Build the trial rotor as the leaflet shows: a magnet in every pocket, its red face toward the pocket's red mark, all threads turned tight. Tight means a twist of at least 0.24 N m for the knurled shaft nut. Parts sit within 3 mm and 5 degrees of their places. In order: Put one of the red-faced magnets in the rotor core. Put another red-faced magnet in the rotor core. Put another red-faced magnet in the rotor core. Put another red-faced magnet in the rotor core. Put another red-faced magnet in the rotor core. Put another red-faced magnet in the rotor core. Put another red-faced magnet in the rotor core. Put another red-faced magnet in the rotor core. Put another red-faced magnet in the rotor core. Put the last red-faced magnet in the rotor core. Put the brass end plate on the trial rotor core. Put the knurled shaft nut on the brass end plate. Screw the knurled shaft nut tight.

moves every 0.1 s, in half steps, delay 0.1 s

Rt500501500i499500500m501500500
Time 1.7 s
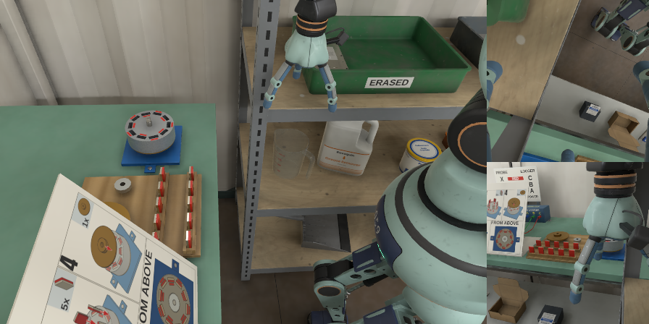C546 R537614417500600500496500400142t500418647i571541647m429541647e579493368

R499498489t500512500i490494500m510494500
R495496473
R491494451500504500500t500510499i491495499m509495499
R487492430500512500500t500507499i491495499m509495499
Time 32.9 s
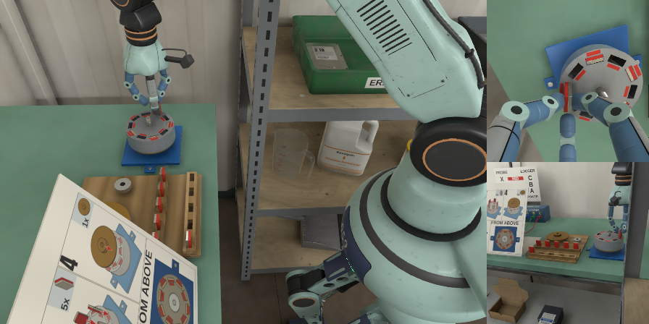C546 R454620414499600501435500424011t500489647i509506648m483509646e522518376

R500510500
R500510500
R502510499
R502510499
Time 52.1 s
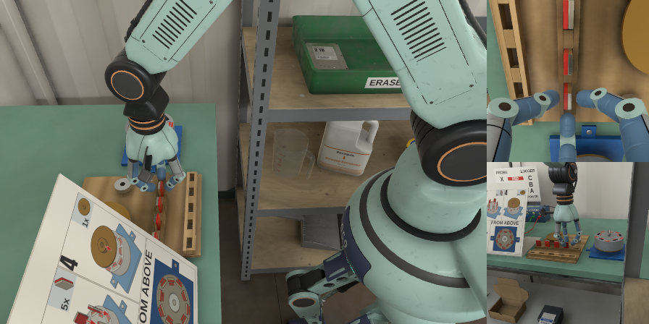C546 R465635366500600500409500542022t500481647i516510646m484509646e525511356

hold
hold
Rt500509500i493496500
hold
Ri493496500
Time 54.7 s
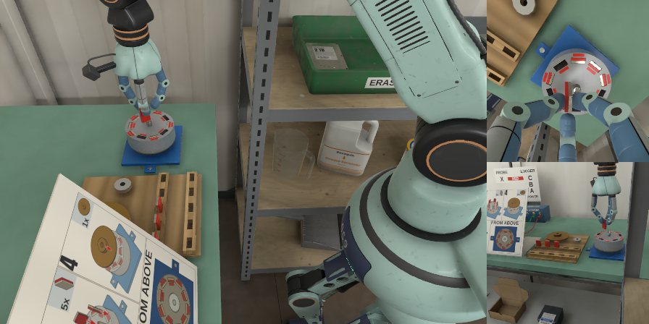C546 R453613403498600501485499599011t500490647i509506648m484509646e526512368

R481524560503534501500
R491534529503514501500
R496524508
hold
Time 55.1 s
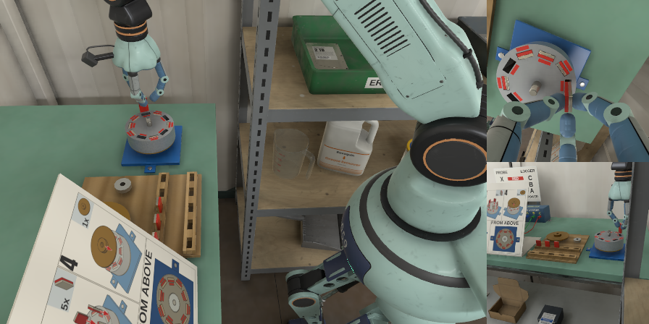C546 R450618414498600502507498600011t500490647i509506648m484509646e521519376

hold
R502500499
hold
R502502499500504500500
R504506501500508500500
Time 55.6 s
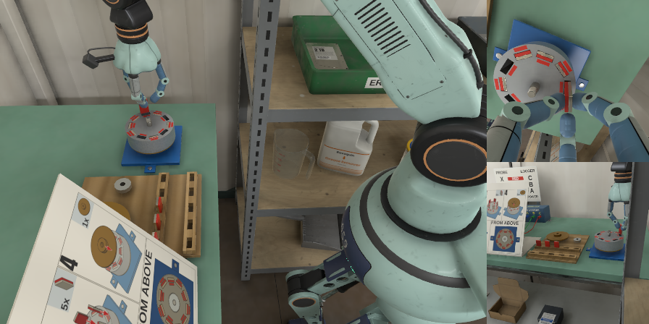C546 R450618414498600503507498600011t500490647i509506648m484509646e521520376

R503506501
R500506500
R500506500
R500508500
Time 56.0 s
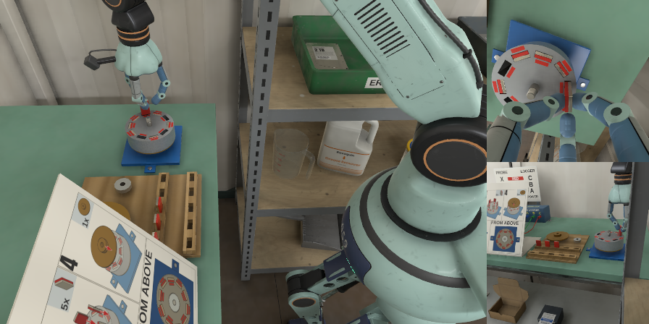C546 R450620414498600503510498599011t500490647i509506648m484509646e521520376

R500508500
R500510500
R500510500
R500510500
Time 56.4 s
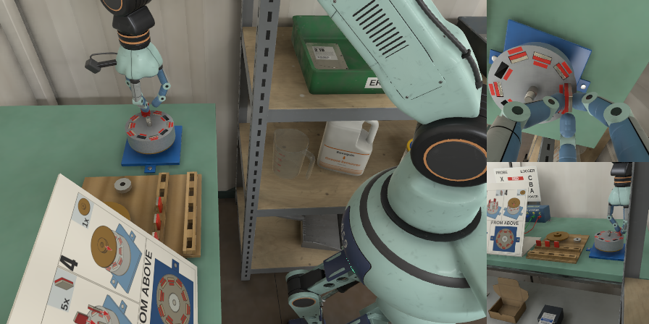C546 R450622414498600503510498599011t500490647i509506648m484509646e520520376

R500508500
R500508500
R500510500
R500508500
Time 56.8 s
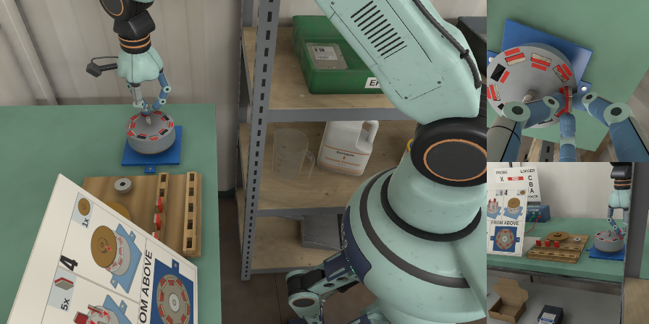C546 R450624414498600503510498599011t500490647i509506648m484509646e520521376

R500504500
hold
hold
Rt500500499i499499499
Rt500500499i500499500
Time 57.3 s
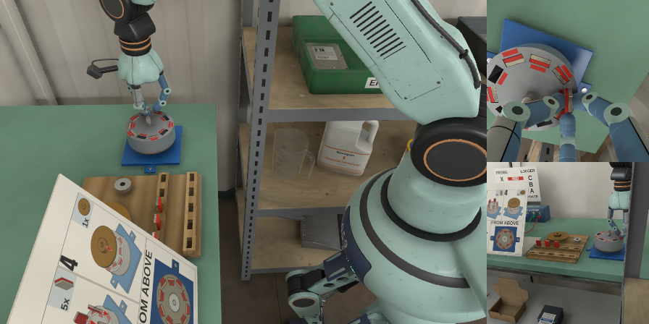C546 R450625414498600503510498599011t500490647i509506648m484509646e519522376

Rt500499500i501500500m499501500
R502496499t500498500i502501500m497502500
R501486497t500496500i504502499m495503500
R502474493t500492499i508504498
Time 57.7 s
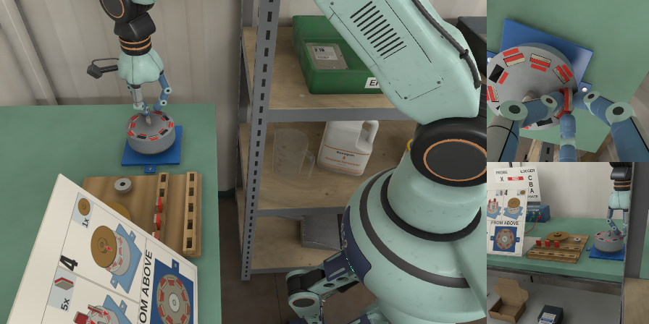C546 R450624414498600503510498599016t500487647i511508648m482510646e519521376

R508466469500492500500t500494499i506502499m500500501
R514466440499480498500t500497500i503501500m504498501
R520478414499460498500m504498500
R526494401499442498500
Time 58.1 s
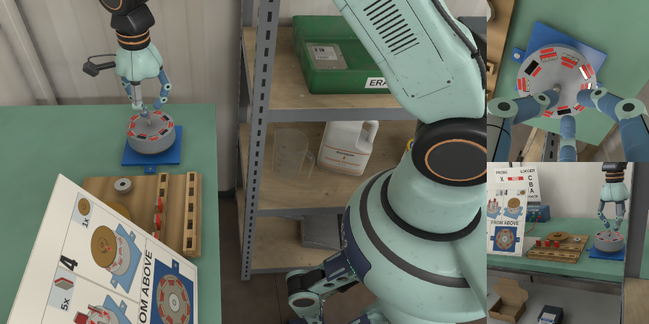C546 R453617405498600502499498600025t500480647i517510647m481511647e523516372

R527502394499434496500
R527504394499432496500
R527504394499432496500
R526504395497434497500
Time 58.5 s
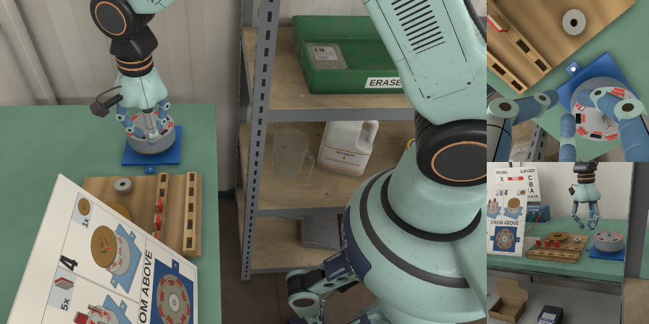C546 R459618382499600502451498587023t500481647i517510647m483510647e528509361

R526508397497434499500
R526520401497434499500
R520548427497446499500
R511572455497460499500
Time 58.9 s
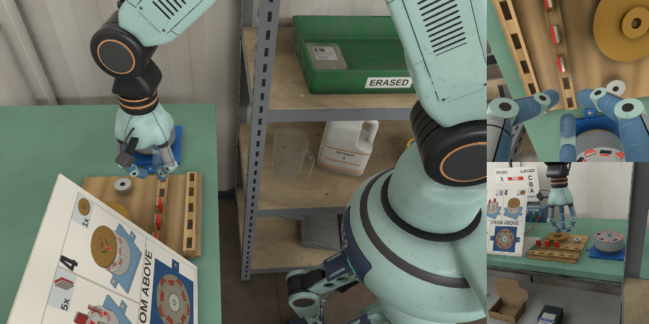C546 R464621360499600501416499554023t500481647i517510647m483510647e532505353

R504570482497478499500
R501552496
R502526499
R502508499
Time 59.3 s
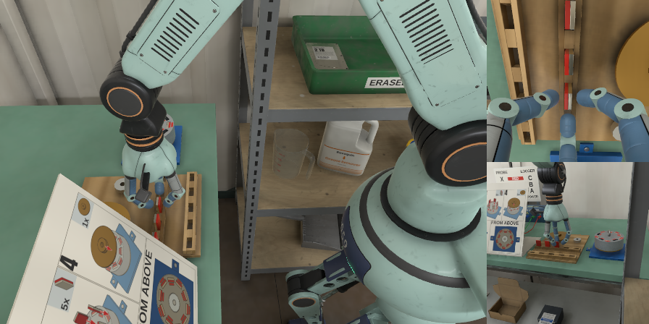C546 R465635356500600500409500541023t500481647i517510647m483510647e526510351

R500500500500500500500
hold
Rt500510500i492495500
hold
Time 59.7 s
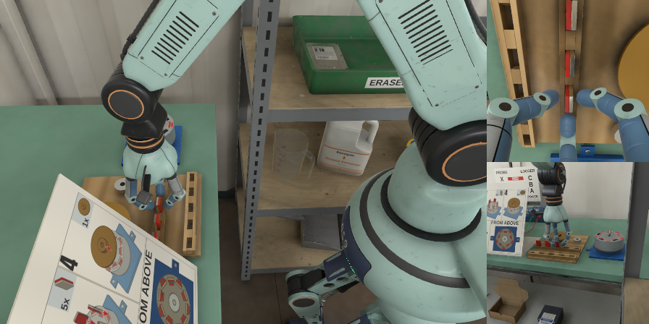C546 R466635356500600500409500541023t500481647i517510647m483510647e525510351

Ri493496499
Rt500503499
Rt500503498i494496497
Rt500504498i492494496
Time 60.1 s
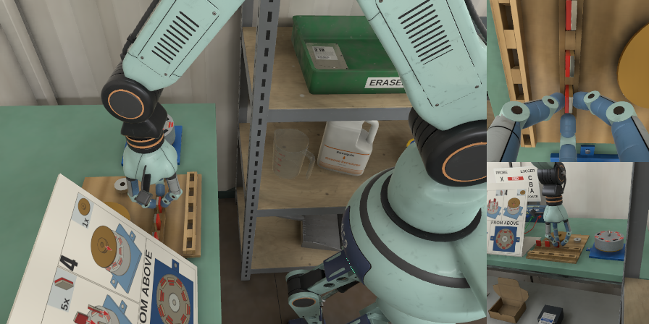C546 R466635356500600500409500542013t500489647i511507648m483510647e525510351

Rt500505497i490492495
Ri490491494
Rt500506497i490490493
Rt500507497i490489492
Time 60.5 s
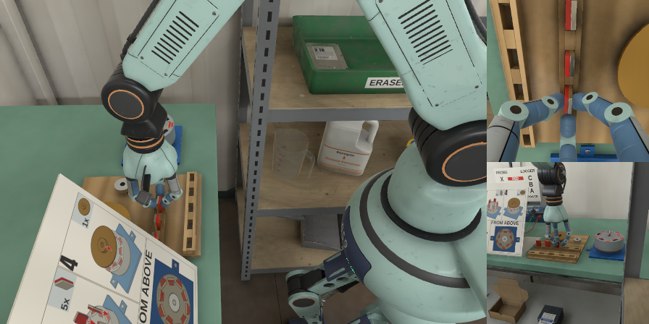C546 R465635356500600500409500542012t500489647i509506647m483510647e525510351

hold
hold
R500476500
R499452503500504500500
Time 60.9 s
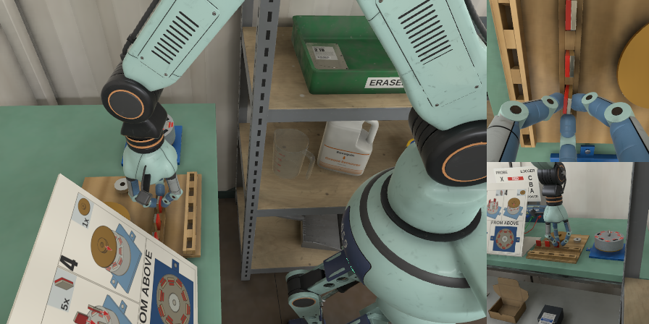C546 R466634356500600500409500542012t500489647i508506647m483510647e525510351

R500430506500524500500
R500424513500546500500
R498436529502566499500
R496458546501580497500
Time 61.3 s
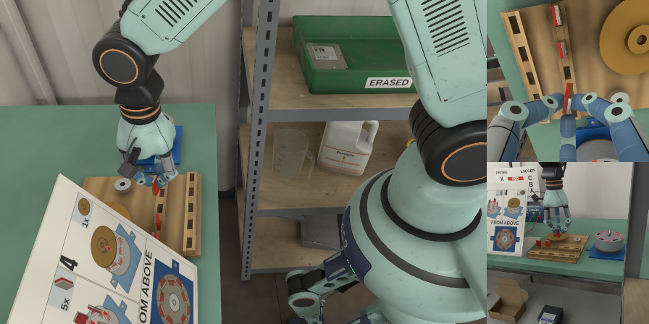C546 R466620358500600500422500562012t500489647i508506647m483510647e533505351

R494480560501586497500
R494492564502588499500
R495498563502588499500
R495498563502586499500
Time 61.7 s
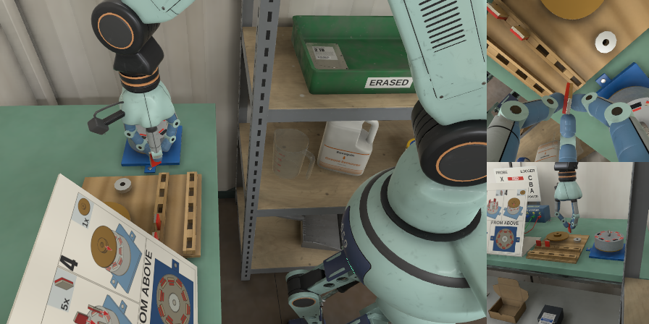C546 R464615371501600500475500597012t500489647i508506647m483510647e534504355

R496500565503586501500
R496500565504586501500
R496500565504586501500
R495500563503586501500
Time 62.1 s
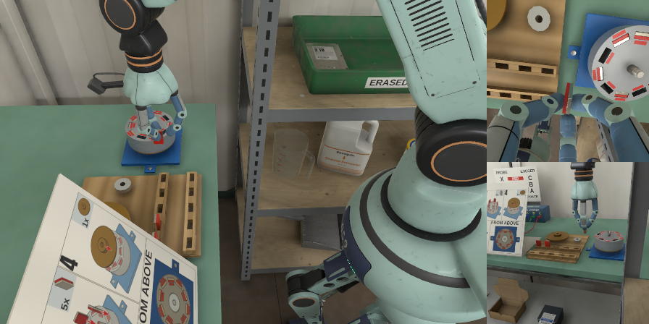C546 R463615385501600501539499592012t500489647i508506647m483510647e532506361

R495502563503586501500
R496500565503586501500
R494500566503580501500
R495504563503570501500
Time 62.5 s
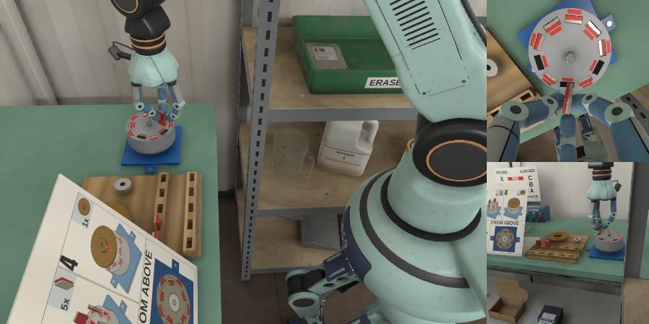C546 R462615400501600501587498549012t500489647i508506647m483510647e530509367

R497512550502544499500
R498520535502518499500
R498514518
hold
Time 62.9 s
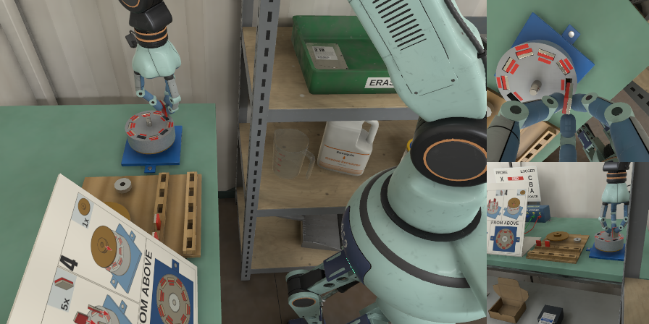C546 R462618409502600502597498523012t500489647i508506647m483510647e527513372

hold
hold
hold
R503502501495496504500
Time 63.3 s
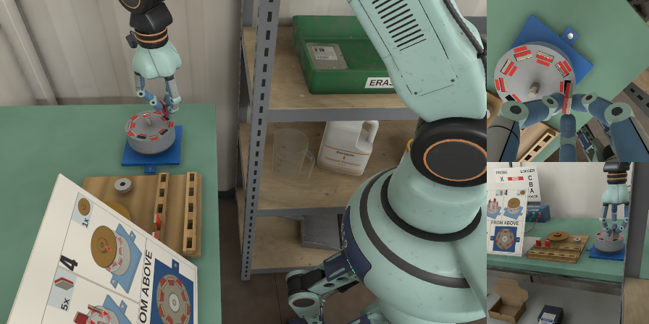C546 R462618409502600502597498523012t500489647i508506647m483510647e527513372

R503504501491492510500
R503504503491490510500
R503504503491490510500
R503506501494494506500
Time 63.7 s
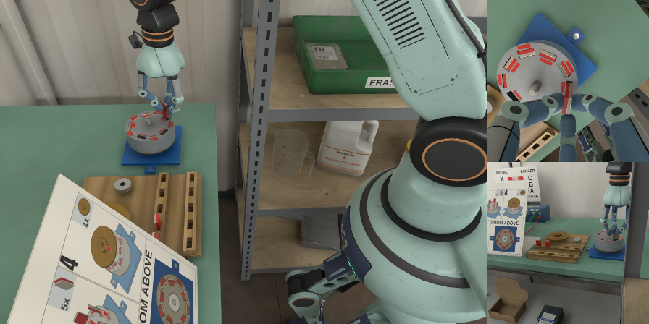C546 R462619410496600496596505529012t500489647i508506647m483510647e528512374

R502506499
R500506500
R500506500
R500508500
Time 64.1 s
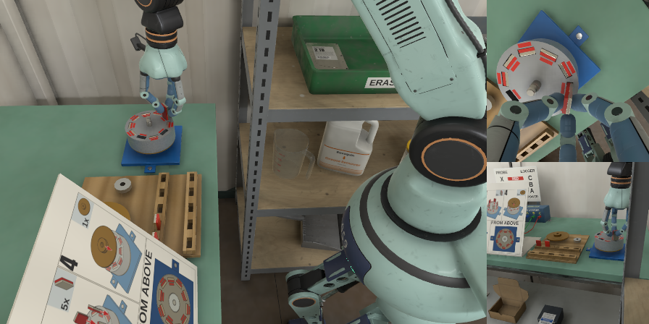C546 R462620410494600494595507530012t500489647i508506647m483510647e528512375

R500510500
R500512500
R500512500
R500510500
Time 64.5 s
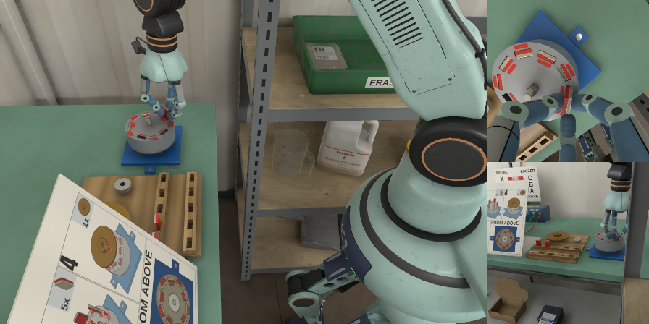C546 R462623410494600494595507530012t500489647i508506647m483510647e528513375

R500510500
hold
hold
R500500500
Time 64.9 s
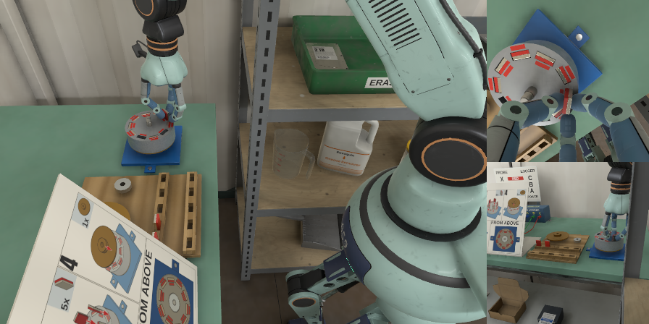C546 R462624410494600494595507530012t500489647i508506647m483510647e527514375

hold
Rt500501500i500499500
Ri500499500
Rt500499500i501500500m499501500
Rt500497499i502501499m497502500
R500496500t500495499i504502499m495503500
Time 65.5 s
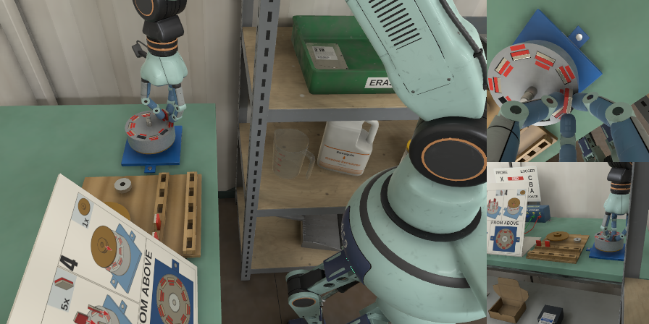C546 R462624410494600494595507530014t500487648i510507647m483510647e527514375

R499486498t500493499i507503499m498501500
R500474494500496500500t500496500m502499500
R501468468500484500500m504497500
R503466439503470501500i501500501
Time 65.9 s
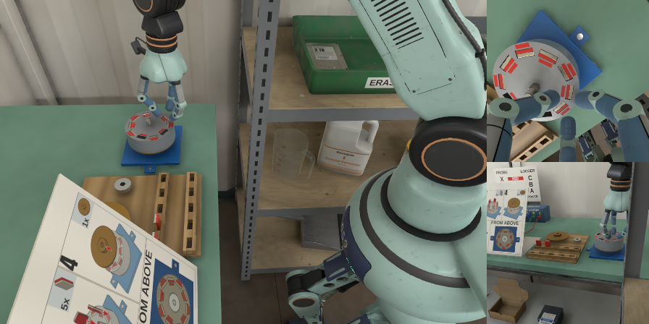C546 R462622409494600494595508531024t500481647i515509646m480512647e528513375

R506478423505444502500
R505494420505422502500
R504502418504412501500
R505502420504412501500
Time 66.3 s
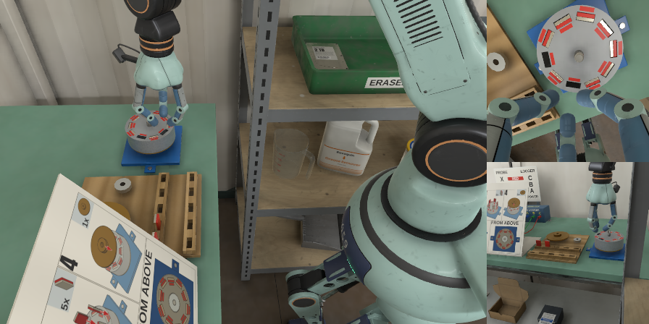C546 R463617394495600495575507566022t500481647i516510647m483509647e532507366

R505502420505408502500
R505502420505410502500
R505502420504410501500
R505502420502412499500
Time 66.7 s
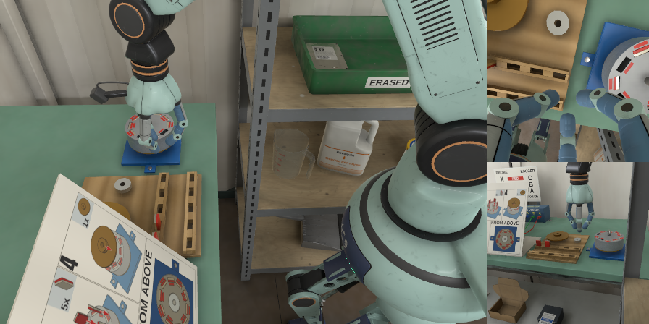C546 R464618376496600497516503599022t500481647i516509647m483509647e534505359

R505504420502412499500
R505504420502410499500
R505510421502410499500
R505522426502412499500
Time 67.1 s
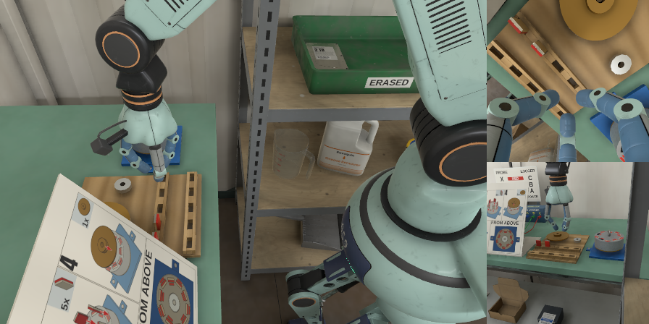C546 R465618359498600498451501587022t500481647i516509647m483509647e535503352

R503548444501424497500
R502568465501442497500
R501566485500468500500
R501552496
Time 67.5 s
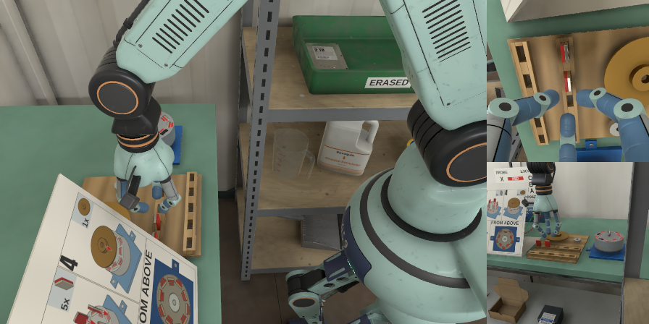C546 R466628346500600500412500547022t500481647i516509647m483509647e530507348

R501526502
R501508502
R500500500500500500500
hold
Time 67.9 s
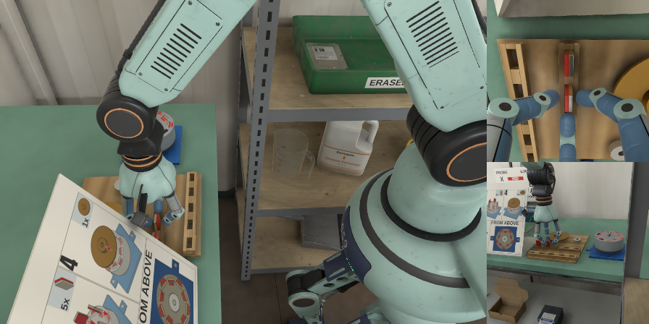C546 R466635346500600500410500543022t500481647i516509647m483509647e526510347

Rt500509500i492496500
hold
hold
Ri497498499
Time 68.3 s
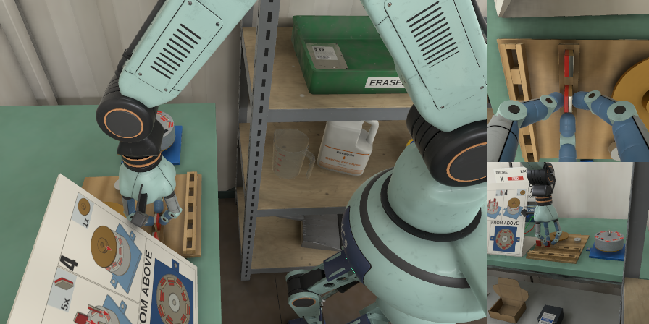C546 R466635346500600500410500543013t500488647i511507648m483509647e526510347

Rt500504499i496496498
Rt500506498i494494496
Rt500507497i493492495
Ri492491494
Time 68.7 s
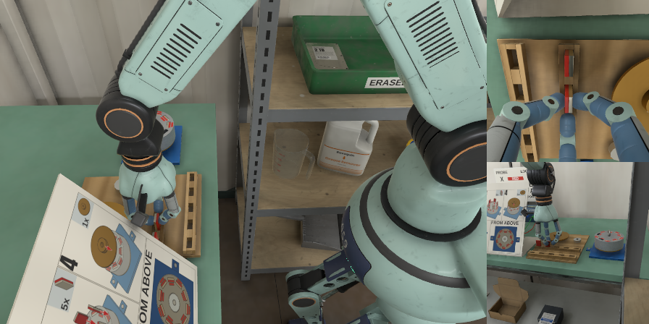C546 R466635346500600500410500543012t500490647i510507647m483509647e526510347

Rt500507496i491490494
Ri490488493
hold
hold
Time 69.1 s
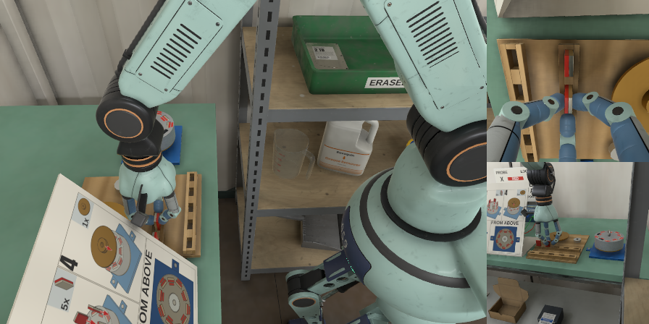C546 R466635346500600500410500543011t500490647i509506647m483509647e526510347

R500474500
R499446503500496500500
R496422512500478500500
R489414528500458500500
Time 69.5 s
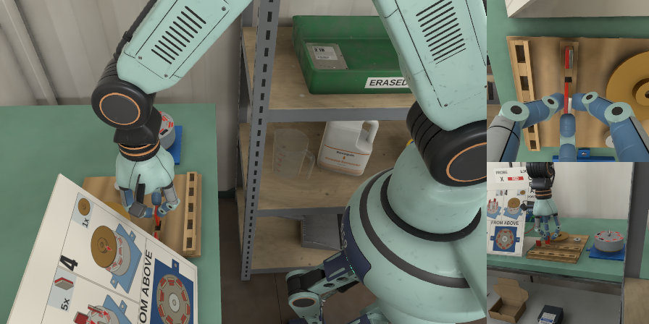C546 R466627346500600500408500540011t500489647i509506647m483509647e529507347

R480436556500440500500
R470468581500428500500
R466488593499424498500
R465498596500424500500
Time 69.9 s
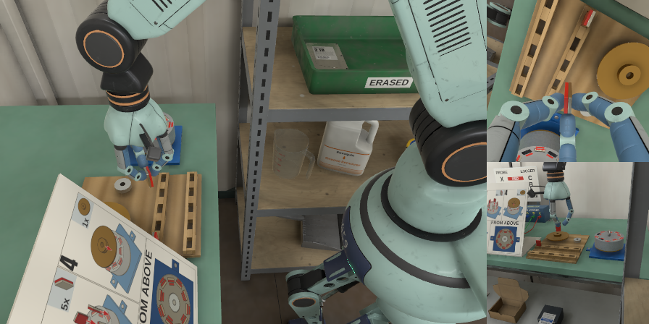C546 R461615360500600500400500493011t500489647i509506647m483509647e533504351

R467500595500422500500
R467500595500422500500
R466502593501428502500
R469506586501438502500
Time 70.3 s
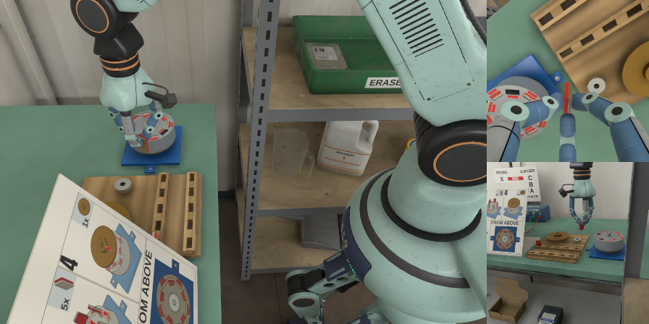C546 R454615381501600499420500440011t500489647i509506647m483509647e527510360

R477512566503460501500
R485518542503482501500
R494514519
hold
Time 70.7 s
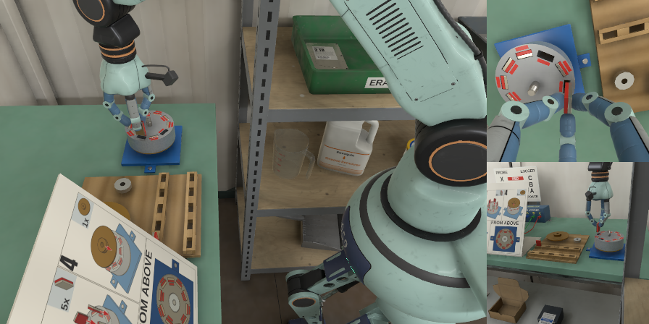C546 R449618393501600500437500422011t500489647i509506647m483509647e522516367

hold
hold
R500502500500502500500
R499504498503506501500
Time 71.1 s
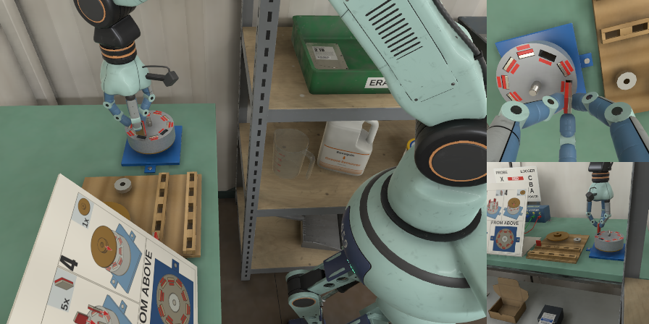C546 R449618394500600500437500422011t500489647i509506647m483509647e521516367

R499508498503508501500
R501508497503506501500
R500506500
R500506500
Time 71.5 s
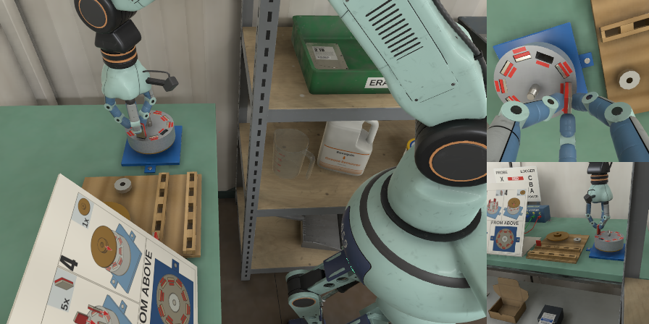C546 R449620393500600502434501425011t500489647i509506647m483509647e521516367

R500508500
R500508500
R500508500
R500510500
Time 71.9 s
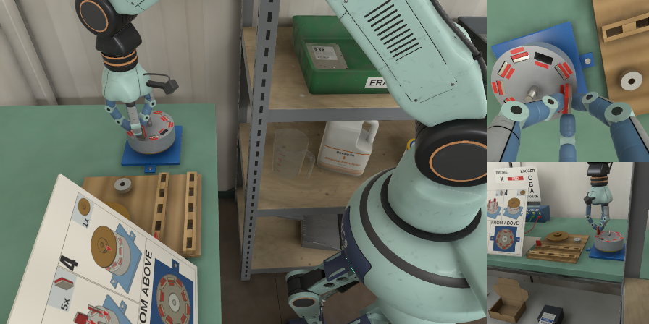C546 R449621393499600502434501425011t500489647i509506647m483509647e521517367

R500510500
R500508500
R500508500
R500508500
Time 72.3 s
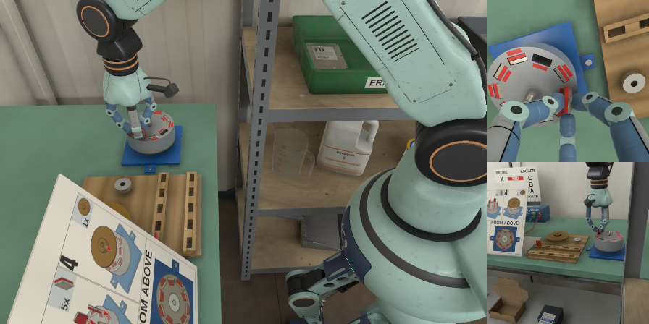C546 R449623393500600502434501425011t500489647i509506647m483509647e520517367

R500508500
hold
hold
hold
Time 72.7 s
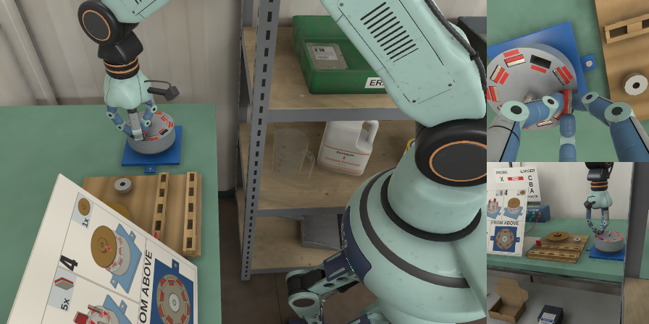C546 R449625393499600502434501425011t500489647i509506647m483509647e519518367

Rt500501500i500499500
Rt500501500i499500500
Rt500498500i502501500m498501500
R500496500t500496499i503501499m496502500
R502486499t500492499i507503499m495503500
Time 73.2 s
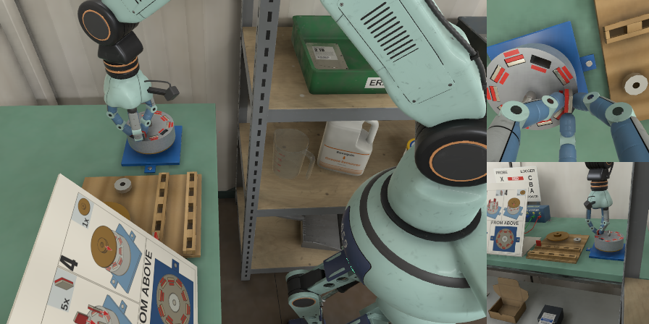C546 R449625393499600502434501425013t500488648i510507648m483509647e519518367

R502476493500502500500m499501500
R508468469500510500500t500496500i504502500m503498500
R517466441500520500500t500499500m504498500
R526480418500542500500
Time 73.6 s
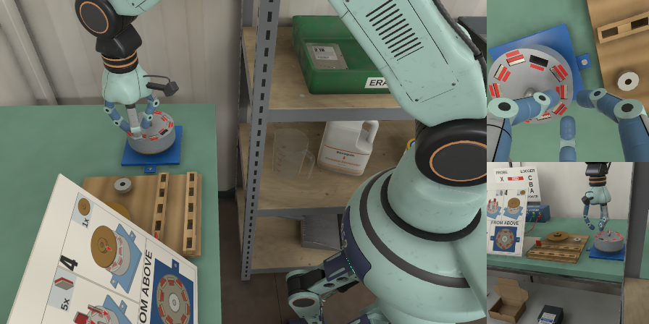C546 R450620391499600502431501427025t500480647i516510647m481511647e522515365

R531498404498560501500t500501500
R531506397497568499500
R531506397497570499500
R531506397498572501500
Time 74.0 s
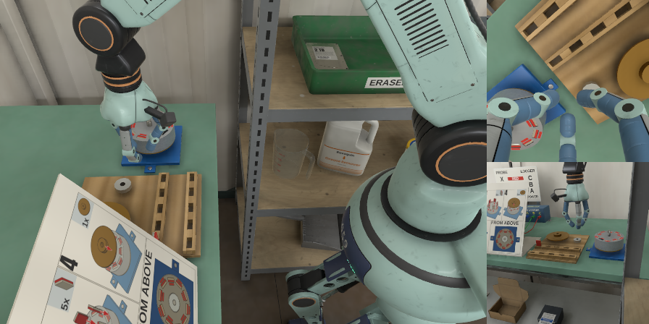C546 R456618371499600502409500459022t500481647i516510647m483510647e528509356

R531506399498572501500
R531510399497572499500
R530518402497570499500
R523542423497558499500
